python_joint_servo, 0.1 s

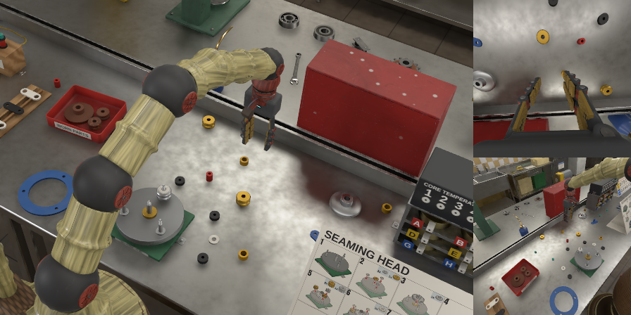R joints -7 35 19 65 1 61 -5, 745 96 157, -1 1 -100, -21 98 1, 52. Torso joints 268. Base. Camera -287 -689 1467, 52 44 -73, 68 -73 5
arm.servo_j([-0.126, 0.608, 0.327, 1.140, 0.016, 1.064, -0.096])
arm.gripper.move(0.052)
torso.move(0.268)
base.move(0.000, 0.000, 0.000)

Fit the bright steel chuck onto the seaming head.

arm.servo_j([-0.040, 0.652, 0.307, 1.088, 0.011, 1.087, -0.162])
